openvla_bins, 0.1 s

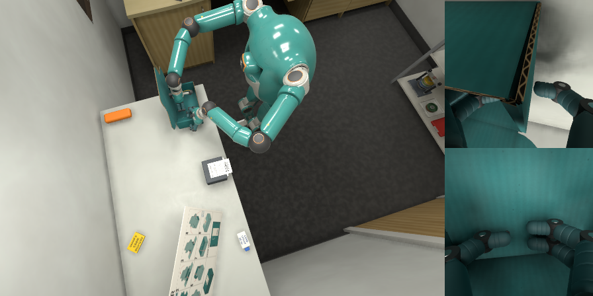R -249 -255 1278, -1 37 93, 25 90 -35, 17, tips 0 -18 125, 12 16 128, -12 17 129. L -186 -152 1205, -53 15 84, 14 99 -10, 40, tips 0 26 129, 12 -34 132, -12 -26 131. Base. Camera 1145, -1 -29 -96

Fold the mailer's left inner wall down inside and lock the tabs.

128 128 128 128 128 128 44 128 128 128 128 128 128 128 128 128 129 129 129 124 128 126 56 128 123 126 128 132 126 128 132 126 128 128 128
